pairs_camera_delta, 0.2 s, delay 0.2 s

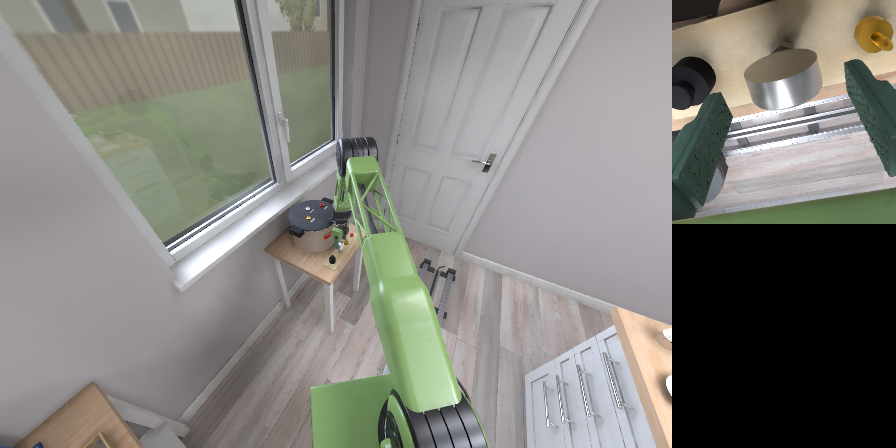R 27 111 1336, 0 75 66, 51 -56 65, 80. Base. Head -8 41. Camera 1048, 0 -76 -66

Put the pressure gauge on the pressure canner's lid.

position x=-1 y=+31 z=+28 rotation rx=+0.1 ry=+0.0 rz=+0.0 | base forward=+0 left=+0 turn_left=+0.0 | head pan=+0.2 tilt=+0.0
